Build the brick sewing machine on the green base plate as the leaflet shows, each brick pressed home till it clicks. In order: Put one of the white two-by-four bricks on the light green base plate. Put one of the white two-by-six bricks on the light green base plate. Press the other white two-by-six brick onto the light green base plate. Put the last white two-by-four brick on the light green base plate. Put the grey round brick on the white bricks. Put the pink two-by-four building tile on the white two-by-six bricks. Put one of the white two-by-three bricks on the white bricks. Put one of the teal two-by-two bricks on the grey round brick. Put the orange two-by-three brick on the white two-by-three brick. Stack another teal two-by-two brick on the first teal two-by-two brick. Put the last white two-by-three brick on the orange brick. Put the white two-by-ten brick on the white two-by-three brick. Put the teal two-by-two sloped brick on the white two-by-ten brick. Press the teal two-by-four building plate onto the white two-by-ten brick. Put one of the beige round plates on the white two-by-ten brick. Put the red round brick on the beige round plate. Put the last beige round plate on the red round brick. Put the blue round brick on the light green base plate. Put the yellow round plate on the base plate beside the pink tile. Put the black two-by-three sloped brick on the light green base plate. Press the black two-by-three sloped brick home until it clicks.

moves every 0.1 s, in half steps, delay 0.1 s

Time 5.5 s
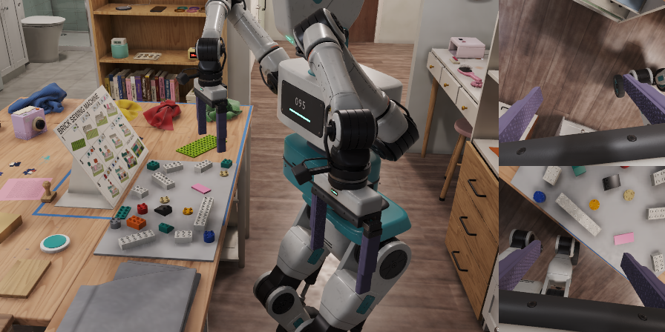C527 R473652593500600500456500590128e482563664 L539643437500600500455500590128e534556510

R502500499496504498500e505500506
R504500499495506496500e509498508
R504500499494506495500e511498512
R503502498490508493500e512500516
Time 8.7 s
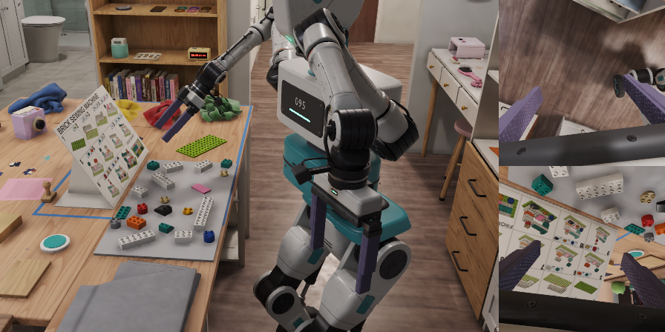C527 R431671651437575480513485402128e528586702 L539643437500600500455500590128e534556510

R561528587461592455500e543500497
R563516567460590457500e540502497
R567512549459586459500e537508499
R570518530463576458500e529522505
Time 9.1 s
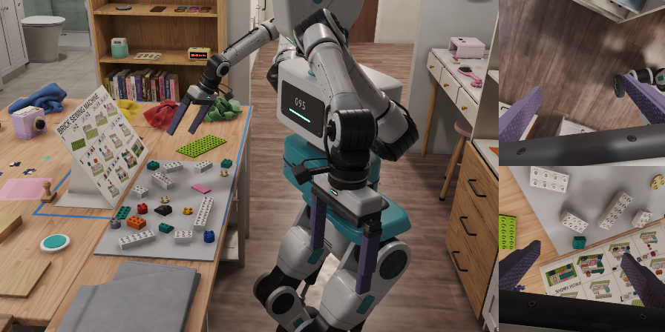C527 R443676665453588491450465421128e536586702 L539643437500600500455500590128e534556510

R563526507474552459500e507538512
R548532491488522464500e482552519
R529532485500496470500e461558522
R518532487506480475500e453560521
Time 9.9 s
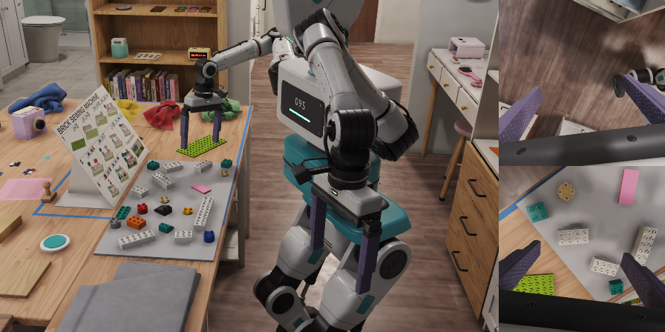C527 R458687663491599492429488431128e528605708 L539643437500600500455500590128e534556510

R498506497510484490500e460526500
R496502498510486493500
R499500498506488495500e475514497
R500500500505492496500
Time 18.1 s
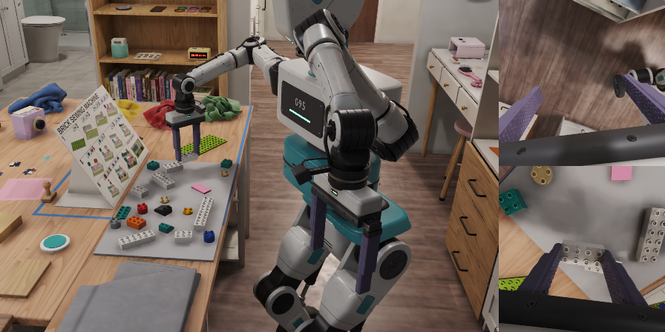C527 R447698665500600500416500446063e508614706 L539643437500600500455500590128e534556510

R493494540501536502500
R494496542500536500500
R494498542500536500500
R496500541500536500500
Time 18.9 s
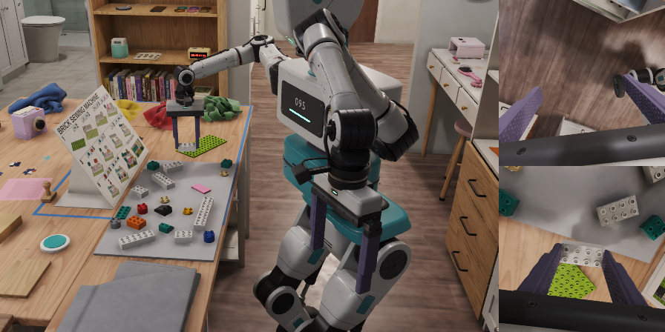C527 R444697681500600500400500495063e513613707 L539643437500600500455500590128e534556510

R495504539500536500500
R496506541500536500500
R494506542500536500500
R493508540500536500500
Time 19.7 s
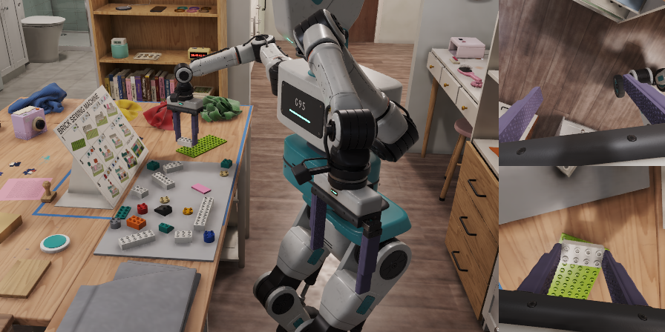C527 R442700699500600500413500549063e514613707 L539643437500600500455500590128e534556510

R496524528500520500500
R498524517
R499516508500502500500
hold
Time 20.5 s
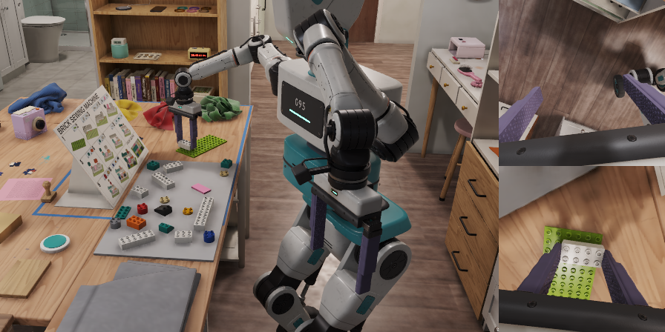C527 R441707706500600500422500563063e512613707 L539643437500600500455500590128e534556510

R504508502
R501508502
R500510500e498510501
R500514500e497508500
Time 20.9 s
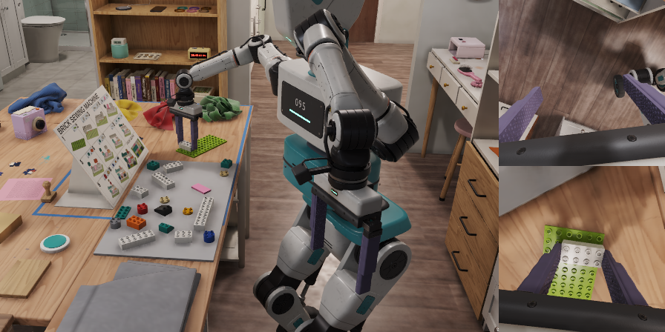C527 R442708706500600500422500563063e512614707 L539643437500600500455500590128e534556510

R500518500
R500524500
R500528500
R500532500
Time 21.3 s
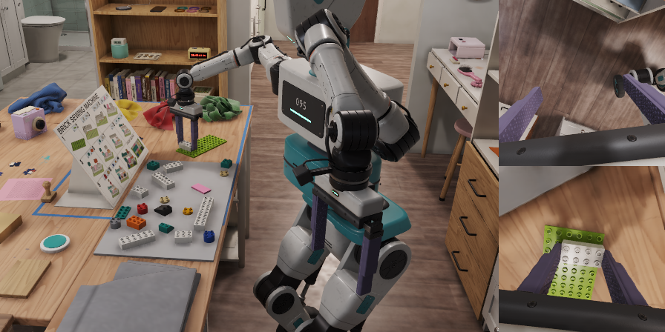C527 R442708706499600499422500563063e512614707 L539644437500600500455500590128e534556510

R500538500
R500542500
hold
hold
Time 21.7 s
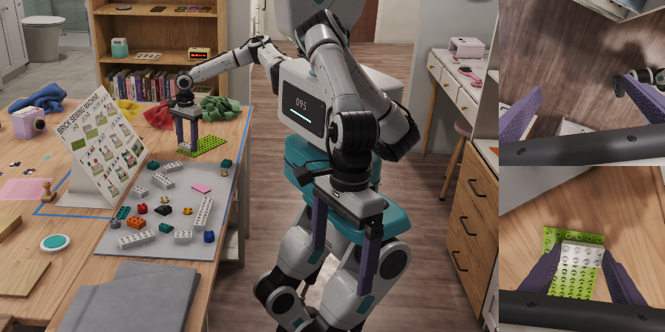C527 R442709706500600500422500563063e511614707 L539644437500600500455500590128e534556510

hold
R500516500
R500502500500500500500
R500500500
R500498500500500500510
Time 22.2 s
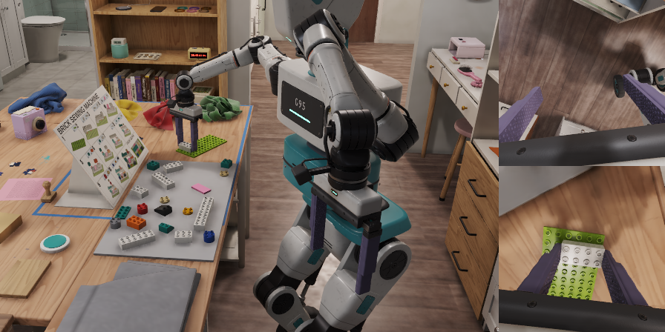C527 R442709706500600500422500563063e512614707 L539643437500600500455500590128e534556510

R500498500500500500509
hold
R500500500
hold
hold
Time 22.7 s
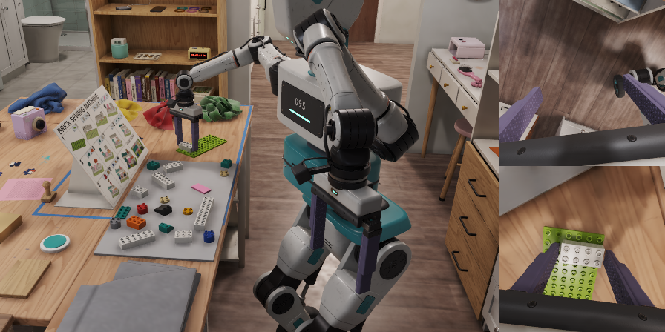C527 R442709706500600500422500563072e512614707 L539643437500600500455500590128e534556510

R500498500
R499486498
R499470496500498500500
R498450484500490500500
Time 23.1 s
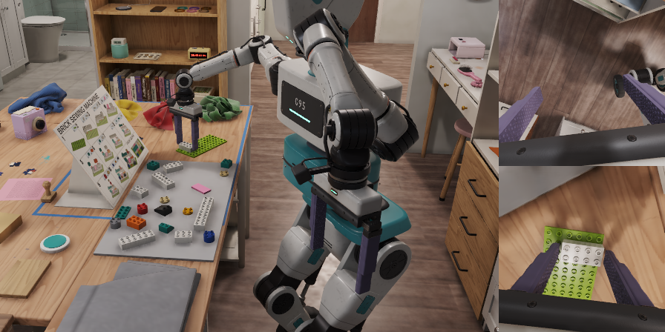C527 R442705705500600500422500562072e513613707 L539643437500600500455500590128e534556510

R495438471500480500466
R491444459500470500500
R490456450500464500500
R488466441500462500500
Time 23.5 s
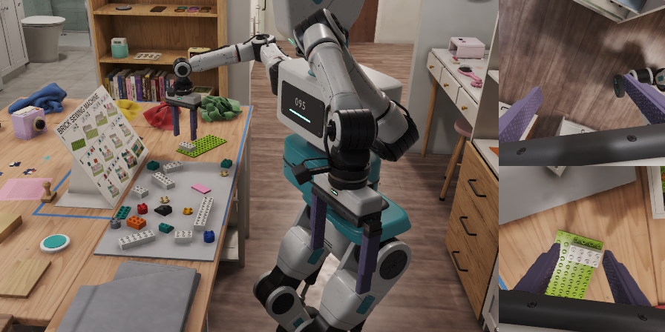C527 R440694699499600500412499548057e514613707 L539643437500600500455500590128e534556510

R489472438499462498500e480512497
R489480436499462498500
R486486435500464500500
R488492434500464500500
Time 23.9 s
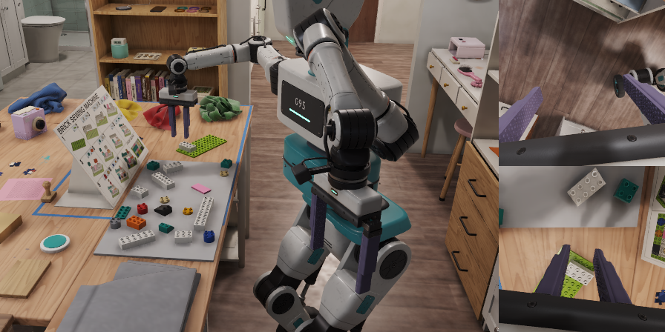C527 R437688683499600500402499518038e509614706 L539643437500600500455500590128e534556510

R487496432500462500500
R487500432500462500500
R487502432499462498500
R488504431499462498500
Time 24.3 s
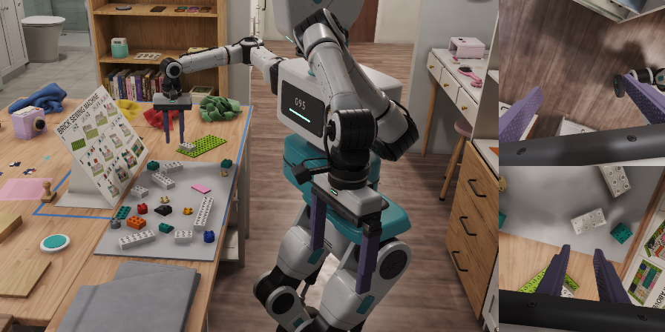C527 R434688668500600500401500489038e501615703 L539643437500600500455500590128e534556510

R488508431500462500500
R488510434500462500500
R486512435500462500500
R486516435500464500500
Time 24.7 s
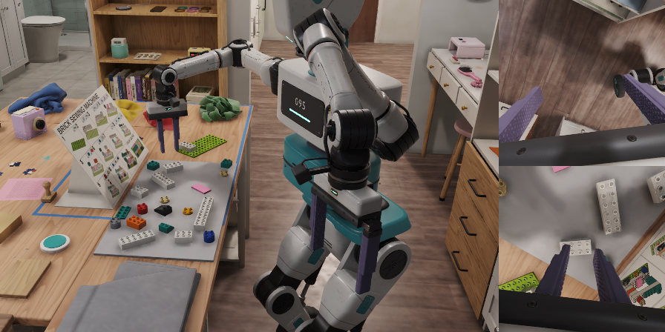C527 R431690654500600500408500461038e491616699 L539643437500600500455500590128e534556510

R489522436500464500500
R490528437498464501500
R488532441498466501500
R490532457500480500500
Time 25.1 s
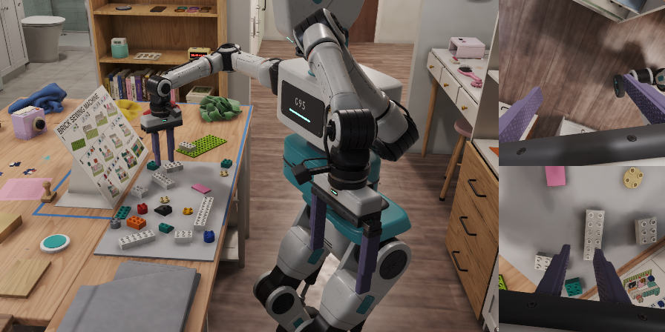C527 R429696640500600500422500438038e481618693 L539643437500600500455500590128e534556510

R495528476500494500500
R498516491
hold
hold
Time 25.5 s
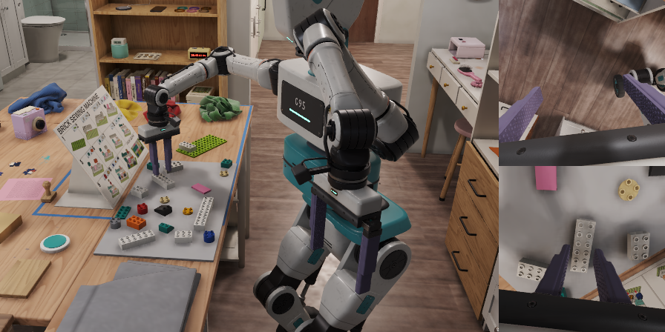C527 R428700637500600500424500436038e479619691 L539643437500600500455500590128e534556510

R500500500
R500502500
R500506500
R500510500
R500516500500498500500
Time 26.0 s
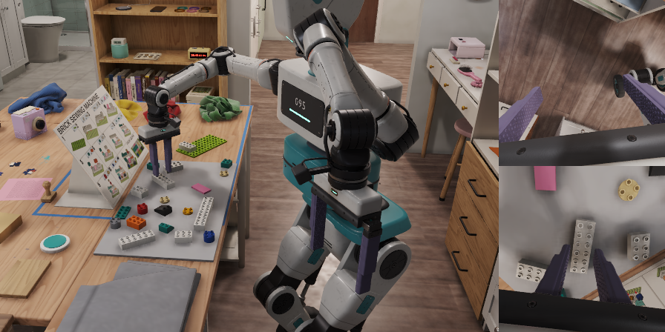C527 R428700637500600500424500436038e479620691 L539643437500600500455500590128e534556510

R500522500
R500520500
R500514500
hold
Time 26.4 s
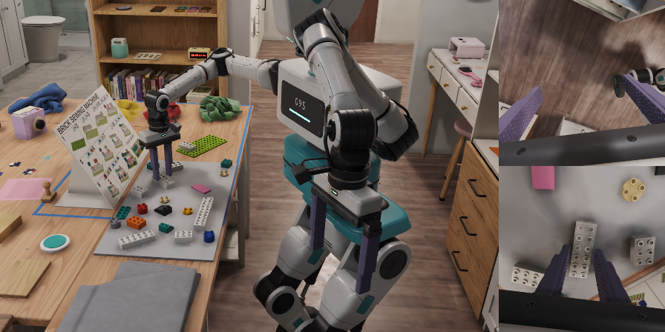C527 R428705637500600500424500435038e478620690 L539643437500600500455500590128e534556510

hold
R500500500500500500463
hold
hold
hold
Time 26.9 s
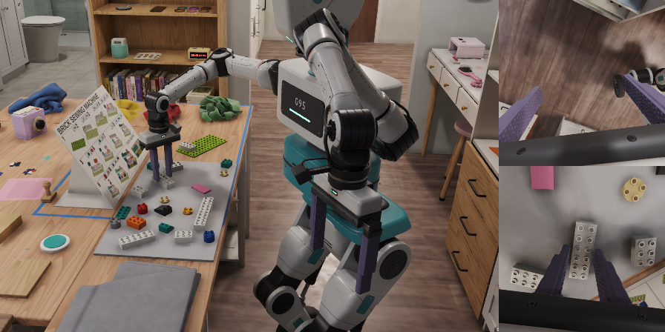C527 R428705637500600500424500435034e478621690 L539643437500600500455500590128e534556510

hold
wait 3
R501486504
R501468512500502500500
R506454531500510500500
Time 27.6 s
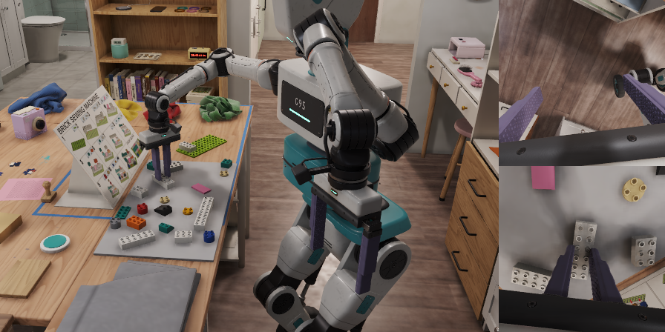C527 R428703638500600500424500435025e479620691 L539643437500600500455500590128e534556510

R514450552499520498500
R517458565499530498500
R517470570500536500500
R517478572500538500500
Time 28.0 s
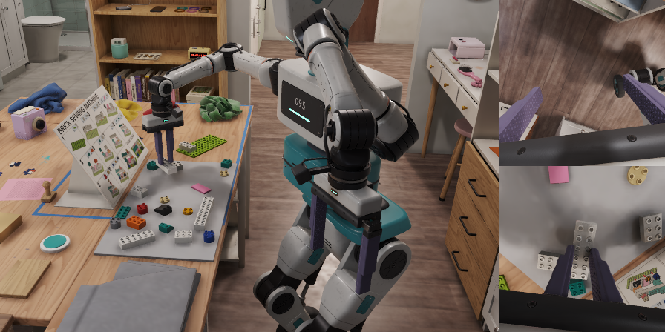C527 R431693649500600500414500449025e490616698 L539643437500600500455500590128e534556510

R518482574500538500500
R518488577502538499500e549494525
R518492577502538499500e548500521
R518494577500538500500
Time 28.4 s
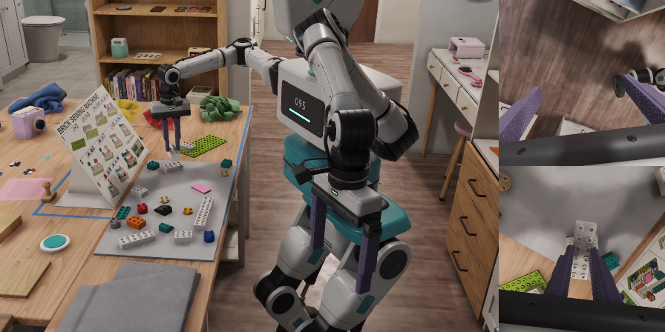C527 R435690663499600500404499473025e499615703 L539643437500600500455500590128e534556510

R520496576500538500500
R520498576502538499500
R518500577502538499500
R518502577500538500500
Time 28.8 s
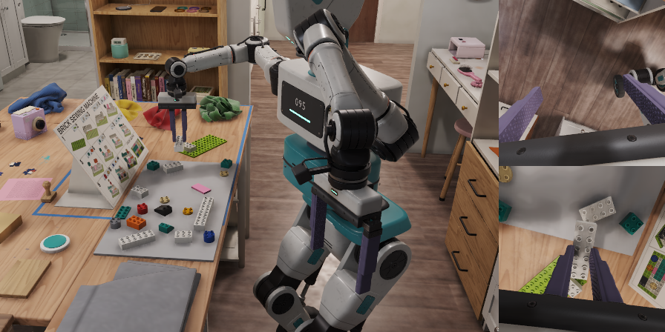C527 R439689680500600500400500502025e509614706 L539643437500600500455500590128e534556510

R518504577500538500500
R518506577502536499500
R518508577502538499500e528500504
R517510575501538502500e528504504
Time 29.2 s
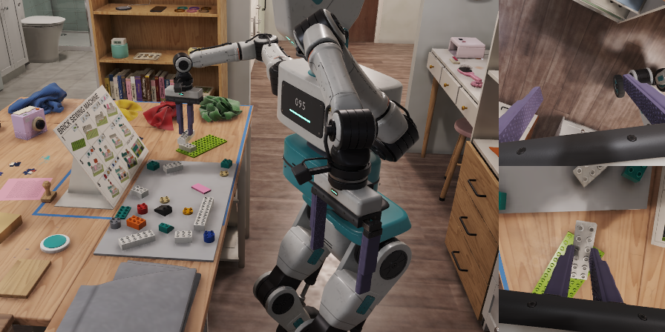C527 R443690699500600500406500533025e518612708 L539643437500600500455500590128e534556510

R517514575501538502500
R518520574500536500500
R517526570500532500500
R511528552503518500500
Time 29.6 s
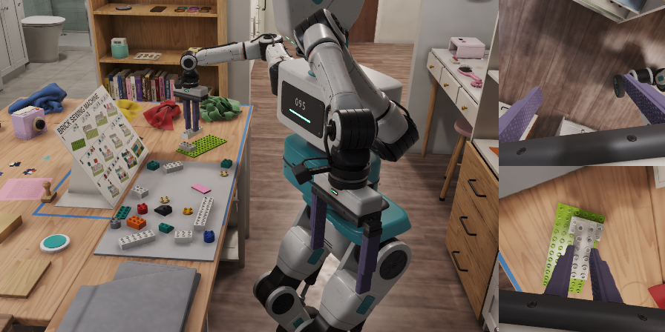C527 R447693713500600500417500556025e521612708 L539643437500600500455500590128e534556510

R507526530502506499500
R501516512
hold
R499500498501500502500
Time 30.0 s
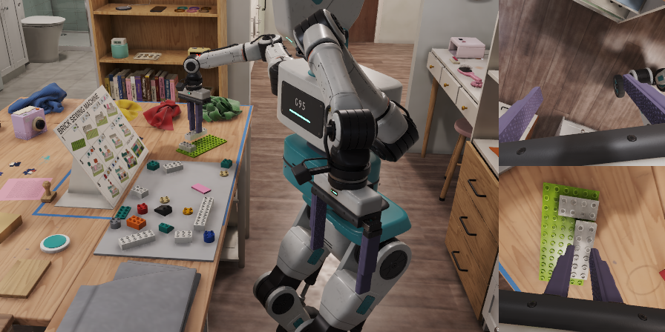C527 R449698721500600500422500563025e520613708 L539643437500600500455500590128e534556510

hold
hold
R501504502
R501510502502500499500
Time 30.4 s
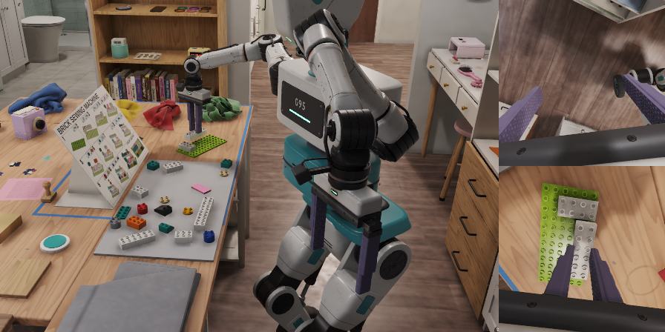C527 R449698721500600500422499563025e521613708 L539643437500600500455500590128e534556510

R500518500
R502522499
R499520498501500502500
R499516498
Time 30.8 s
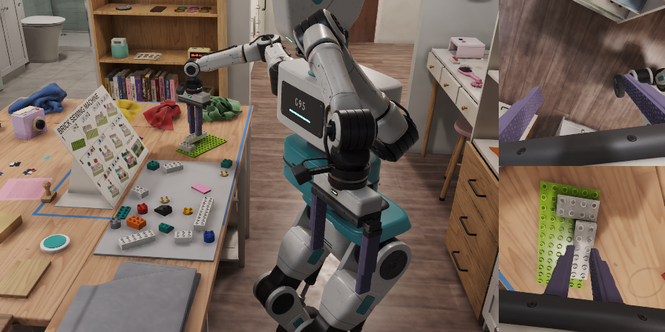C527 R449702721500600501422499563025e520613708 L539643437500600500455500590128e534556510

R499512498
R500510500
R500512500
R500516500
